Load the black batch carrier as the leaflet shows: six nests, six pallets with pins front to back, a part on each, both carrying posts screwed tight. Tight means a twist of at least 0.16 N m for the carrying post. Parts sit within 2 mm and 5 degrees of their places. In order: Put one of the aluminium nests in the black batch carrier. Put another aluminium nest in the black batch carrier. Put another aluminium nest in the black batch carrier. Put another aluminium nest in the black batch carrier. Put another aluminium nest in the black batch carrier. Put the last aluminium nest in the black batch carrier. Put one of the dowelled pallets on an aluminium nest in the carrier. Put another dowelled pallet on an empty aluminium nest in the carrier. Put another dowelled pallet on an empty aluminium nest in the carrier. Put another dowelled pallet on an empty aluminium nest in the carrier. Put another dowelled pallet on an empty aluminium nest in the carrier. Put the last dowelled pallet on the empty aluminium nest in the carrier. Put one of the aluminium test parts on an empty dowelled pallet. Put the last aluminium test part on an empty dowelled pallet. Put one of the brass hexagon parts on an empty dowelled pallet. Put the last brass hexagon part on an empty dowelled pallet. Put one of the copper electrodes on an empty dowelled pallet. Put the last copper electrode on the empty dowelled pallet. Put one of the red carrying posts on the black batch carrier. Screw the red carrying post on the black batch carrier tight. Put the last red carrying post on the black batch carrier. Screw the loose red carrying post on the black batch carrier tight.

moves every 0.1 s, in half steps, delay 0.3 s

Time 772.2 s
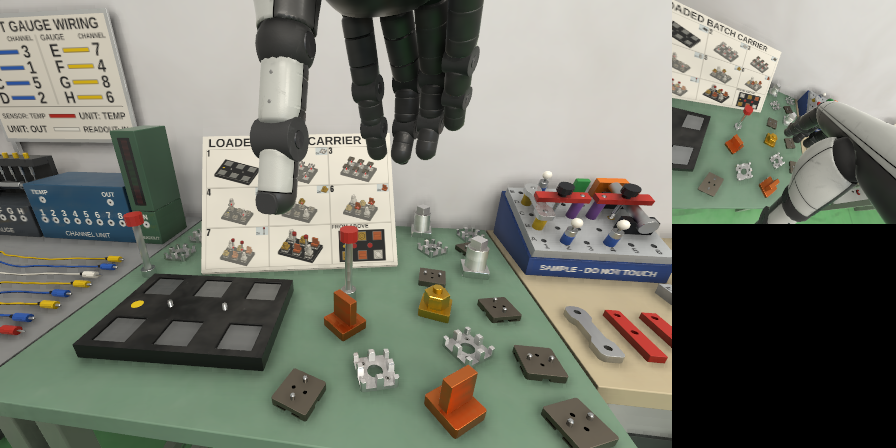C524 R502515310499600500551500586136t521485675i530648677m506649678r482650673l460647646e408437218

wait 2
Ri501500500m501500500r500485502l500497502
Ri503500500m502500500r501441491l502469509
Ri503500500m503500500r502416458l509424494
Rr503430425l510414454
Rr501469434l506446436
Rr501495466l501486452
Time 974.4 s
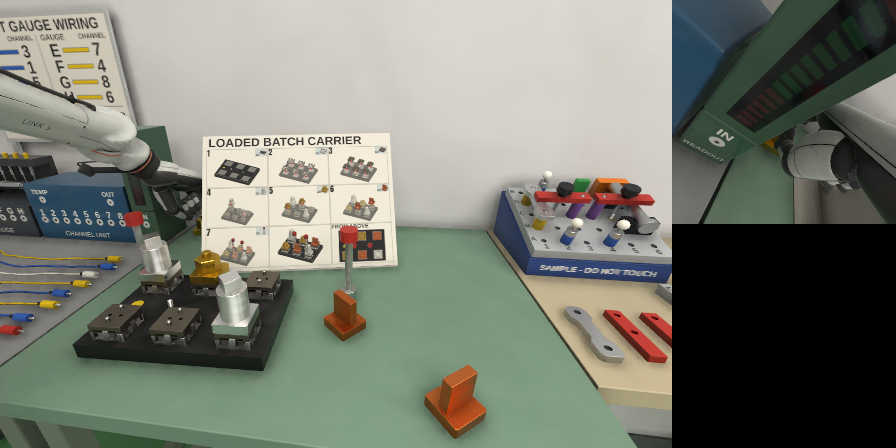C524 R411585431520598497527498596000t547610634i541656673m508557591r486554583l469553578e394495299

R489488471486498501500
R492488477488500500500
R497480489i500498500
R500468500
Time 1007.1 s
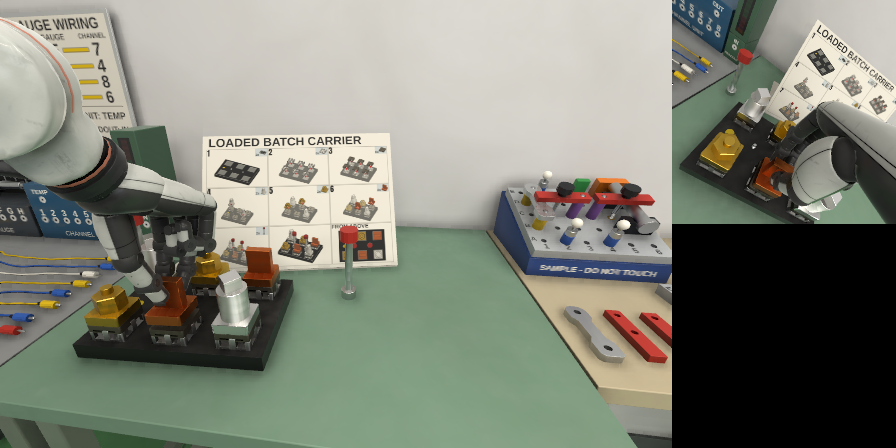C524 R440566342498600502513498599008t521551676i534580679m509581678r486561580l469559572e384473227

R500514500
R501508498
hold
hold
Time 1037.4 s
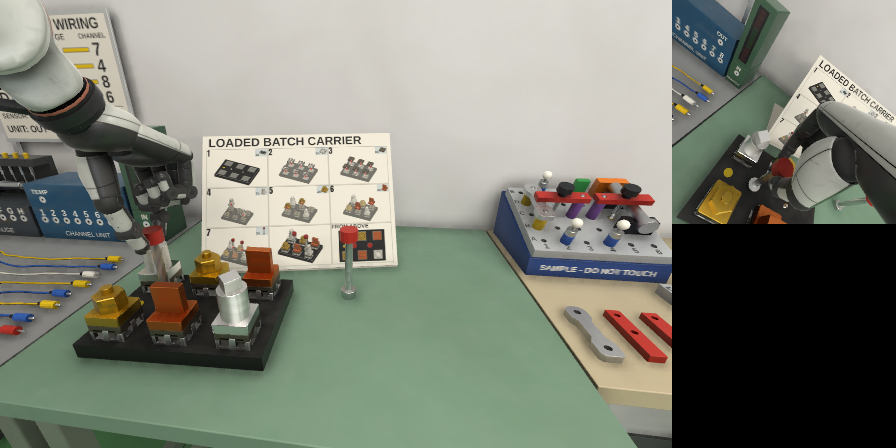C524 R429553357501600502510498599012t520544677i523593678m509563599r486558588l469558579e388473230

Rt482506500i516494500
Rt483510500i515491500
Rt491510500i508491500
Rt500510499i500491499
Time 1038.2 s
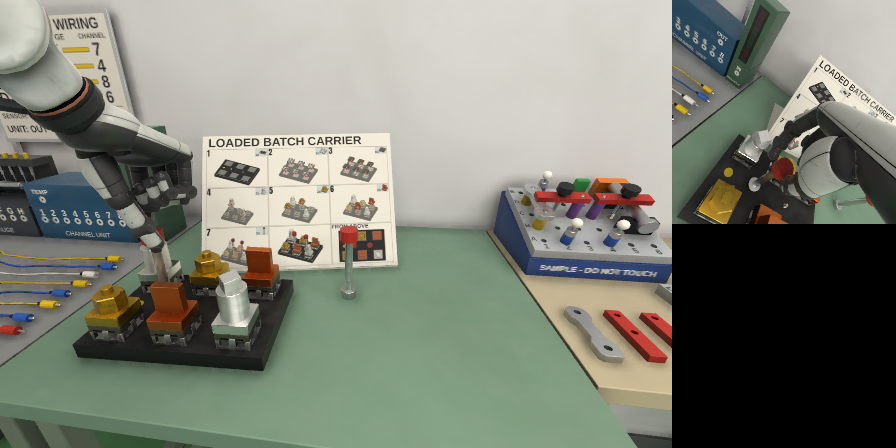C524 R429553357501600502510498599001t501551677i541585678m509563599r486558588l469558579e388473230

Rt511504499i495498498
Rt512505498i493498498
Rt513505498i492497498
Rt514506498i492496498
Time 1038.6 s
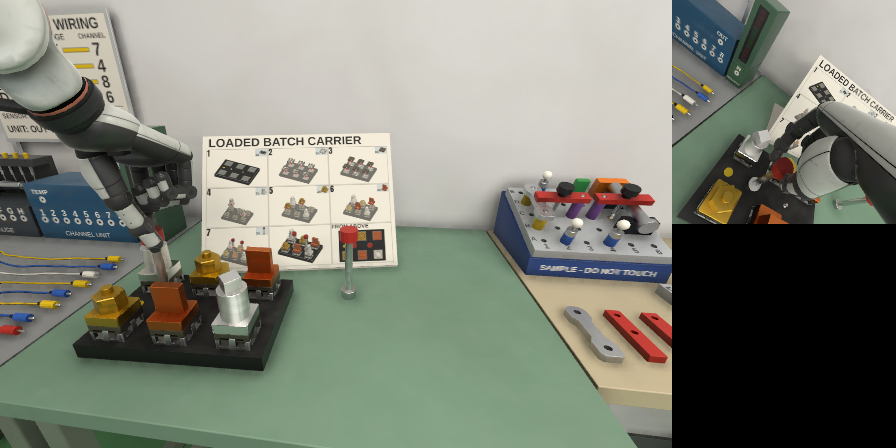C524 R429553357501600502510498599001t503551677i537584678m509563599r486558588l469558579e388473229

Rt514508498i493494498
Rt512509498i494493498
Ri496492498
Rt504499499i498502499
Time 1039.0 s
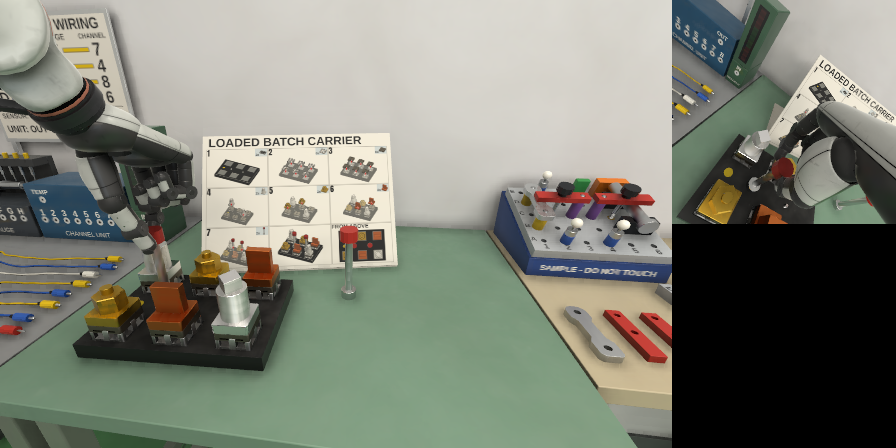C524 R429553357501600502510498599010t512546677i529590678m509563599r486558588l469558579e388473230

Rt502496499i499504500
Rt499496499i502504500
Rt492499500i508501500
Rt484504500i515496500
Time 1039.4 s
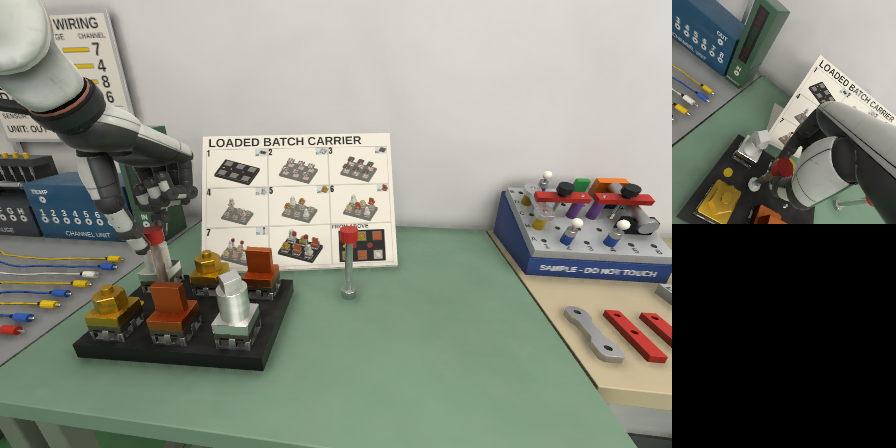C524 R430553357501600502510498599012t520544677i522593678m509563599r486558588l469558579e388473230

Rt482509500i517492500
Rt488510500i512491500
Rt497510500i503491499
Rt505510499i497491498
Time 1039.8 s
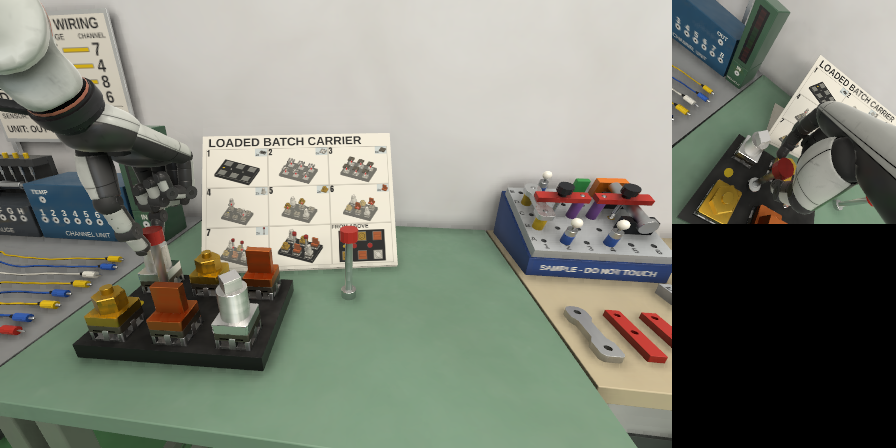C524 R429553357501600502510498599014t509543676i534593678m509563599r486558588l469558579e388473230

Rt508510499i494491498
Rt509507500i496495499
Rt509506500i496496499
Rt510505499i496497498
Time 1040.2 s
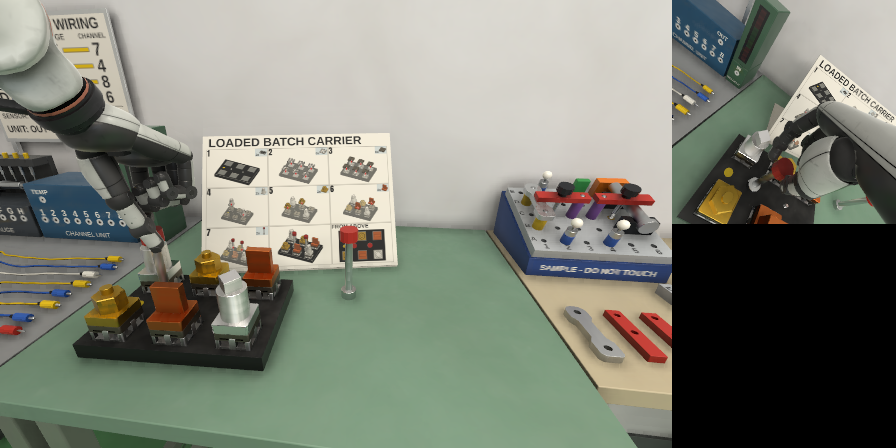C524 R429553357501600502510498599000t501551677i540583677m509563599r486558588l469558579e388473230

Rt511505498i494498498
Rt513505498i493498498
Rt513506498i491497498
Rt513507498i492495498
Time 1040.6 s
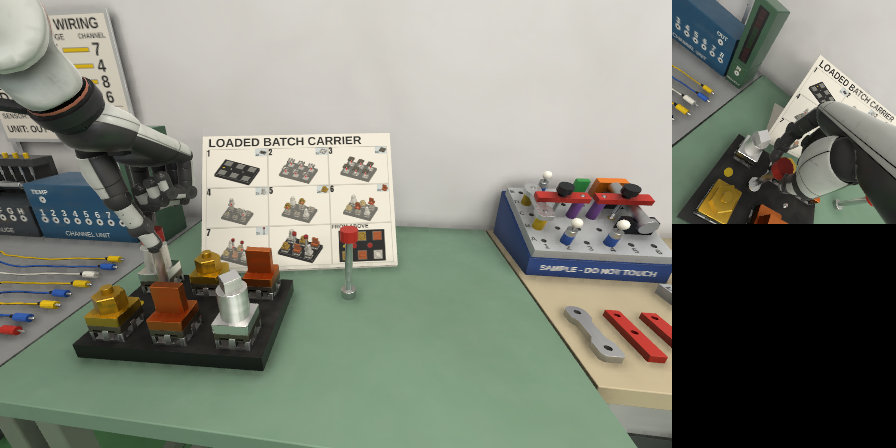C524 R429553357501600502510498599002t504550677i537584678m509563599r486558588l469558579e388473230

Rt512508497i493494498
Rt510510497i495492498
Rt505500499i497501500
Rt502497500i499504500
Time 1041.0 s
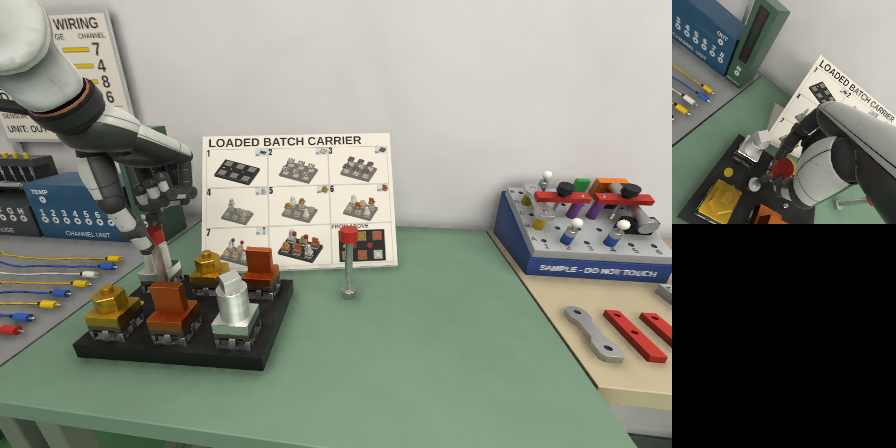C524 R429553357501600502510498599011t514545677i527591678m509563599r486558588l469558579e388473230

Rt501497500i501504500
Rt495498500i505502500
Rt487502500i512498500
Rt482507500i517493500
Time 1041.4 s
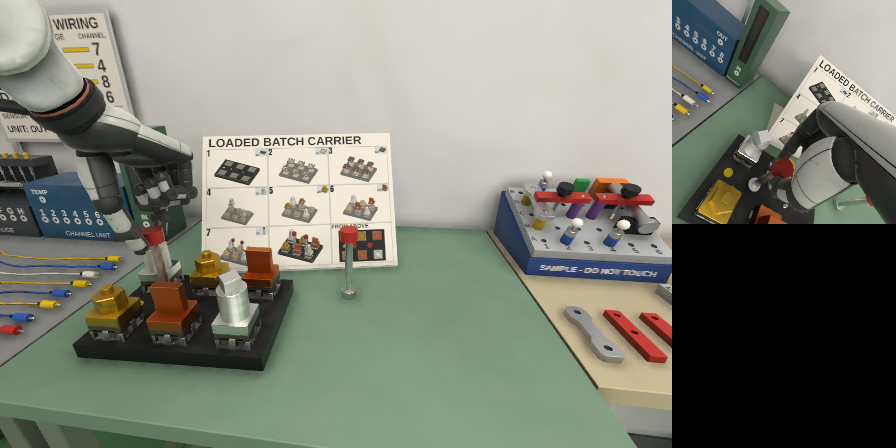C524 R429553357501600502510498599015t521542676i522594678m509563599r486558588l469558579e388473230

Rt484510500i515491500
Rt493510499i507492499
Rt502510499i499491498
Rt508510499i495491498
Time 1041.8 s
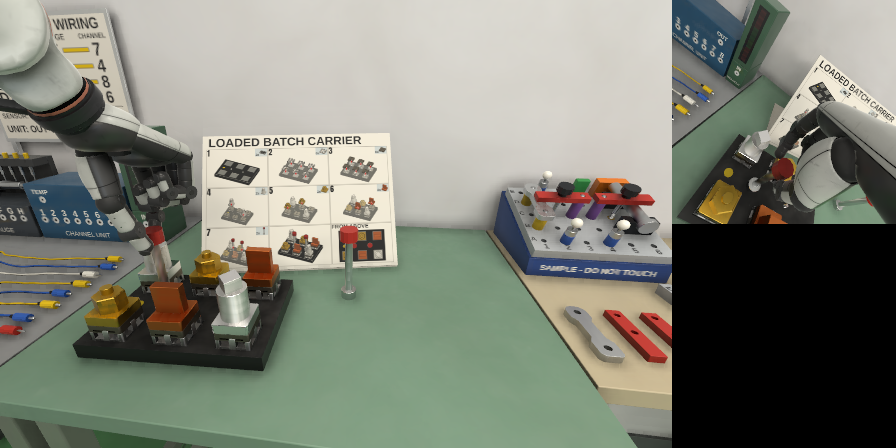C524 R429553357501600502510498599011t505545677i538591678m509563599r486558588l469558579e388473230

Rt509507500i495493499
Rt509506500i496496499
Rt509505499i495497498
Rt510505499i494497498
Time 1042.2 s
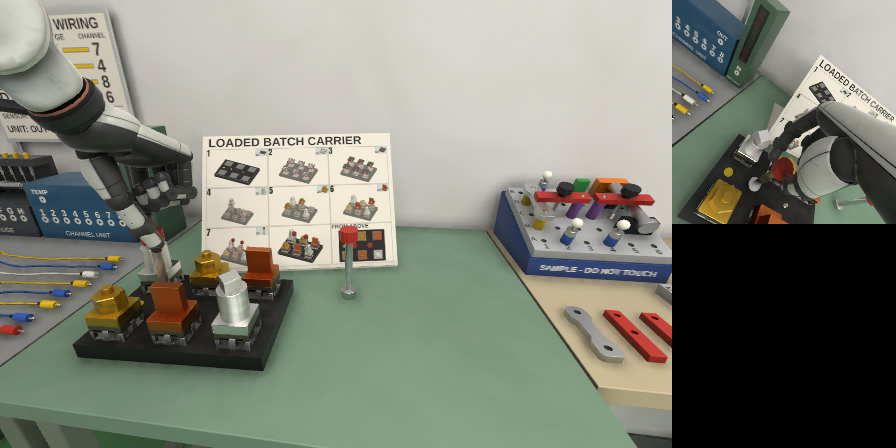C524 R429553357501600502510498599000t502552676i540582677m509563599r486558588l469558579e388473230

Rt512505498i493497498
Rt513505498i492497498
Rt514506498i492496498
Rt513508498i493494498
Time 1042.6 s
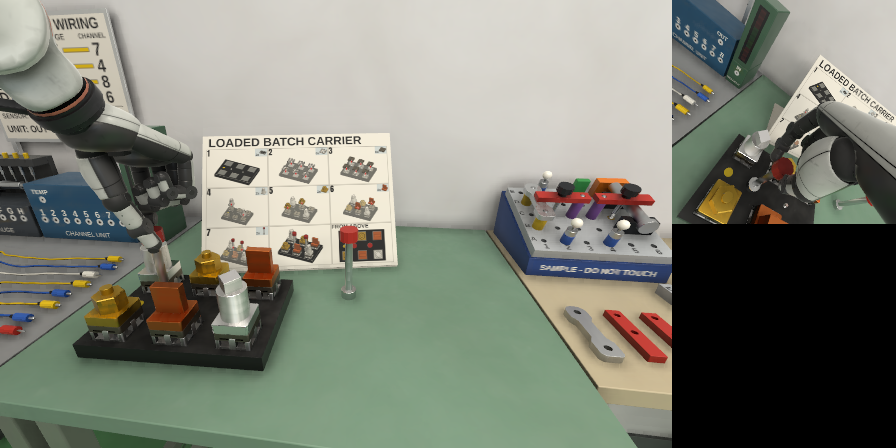C524 R429553357501600502510498599004t505549677i535586678m509563599r486558588l469558579e388473230

Rt511509497i494493498
Rt506501499i496501500
Rt503498500i498503500
Rt501496500i500504500
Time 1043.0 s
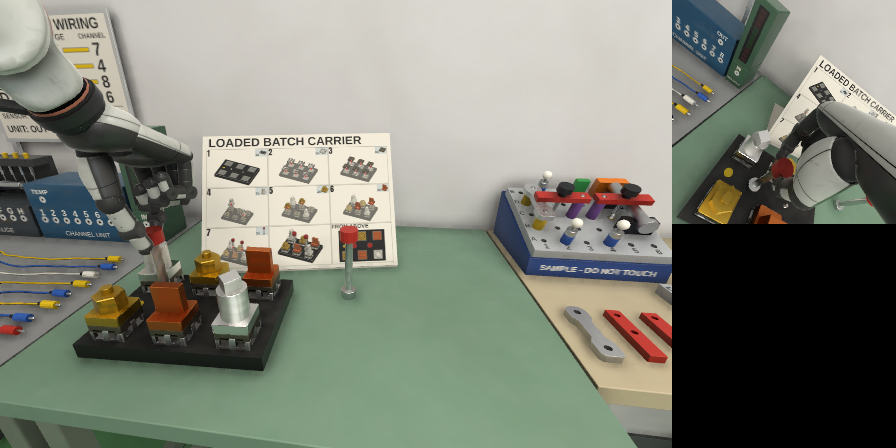C524 R429553357501600502510498599011t517544677i525591678m509563599r486558588l469558579e388473230

R501500498t497497500i503503500
Rt490500500i510500500
Rt483506500i515495500
Rt482510500i516491500
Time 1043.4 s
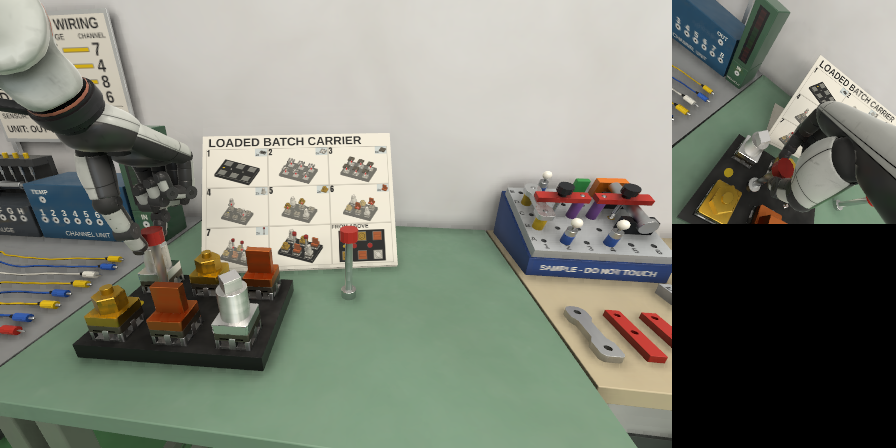C524 R429553357501600502510498599015t521542677i522594678m509563599r486558588l469558579e388473230

Rt489510499i510491499
Rt499509499i502492499
Rt506509499i496491498
Rt508510499i494491498
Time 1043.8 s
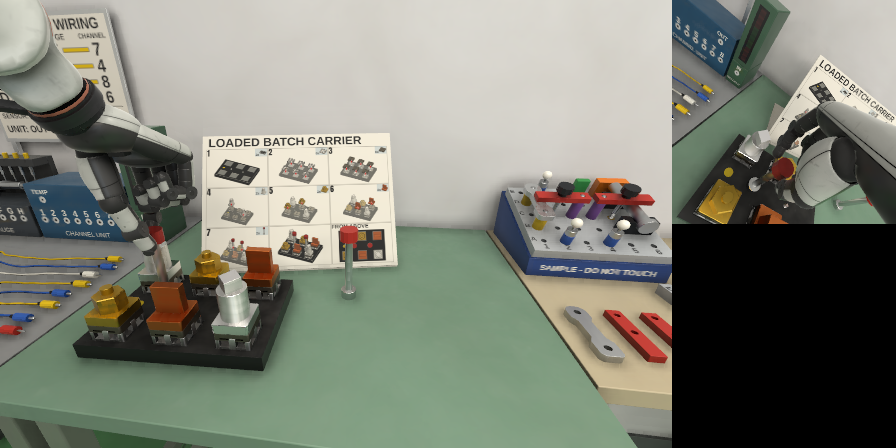C524 R429553357501600502510498599007t502547677i540589678m509563599r486558588l469558579e388473230

Rt509507500i496495499
Rt509506500i496497499
Rt510505499i495497498
Rt512505498i494498498
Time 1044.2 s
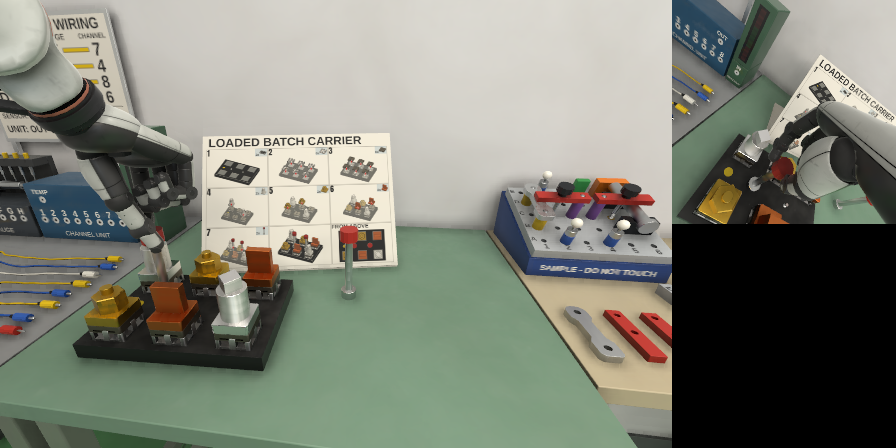C524 R430553357501600502510498599000t502552676i539583677m509563599r486558588l469558579e388473230

Rt513505498i492497498
Rt514506498i492496498
Rt513507498i492495498
Rt512508498i494493498
